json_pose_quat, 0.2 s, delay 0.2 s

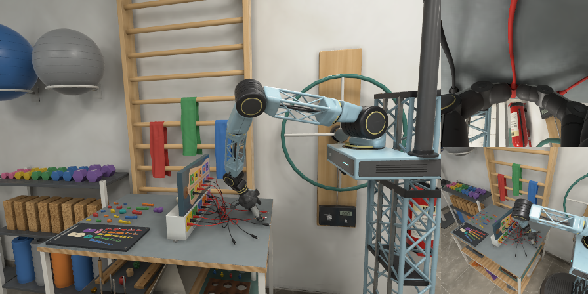R 486 -180 807, -48 -18 -86, 17 -98 11, 5, tips 0 -16 157, 30 121 161, 0 12 160, -30 124 158. Camera 542 1211 1394, 10 -98 -15, -99 -10 -4
{"arm": {"position": [0.486, -0.180, 0.807], "rotation": [0.074, 0.962, 0.070, -0.254], "gripper": 0.005, "thumb": [0.000, -0.016, 0.157], "index": [0.030, 0.121, 0.161], "middle": [0.000, 0.012, 0.160], "ring": [-0.030, 0.124, 0.158]}}

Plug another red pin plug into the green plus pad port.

{"arm": {"position": [0.485, -0.180, 0.822], "rotation": [0.075, 0.962, 0.069, -0.255], "gripper": 0.000, "thumb": [0.000, -0.015, 0.156], "index": [0.030, 0.113, 0.167], "middle": [0.000, 0.007, 0.158], "ring": [-0.030, 0.113, 0.166]}}
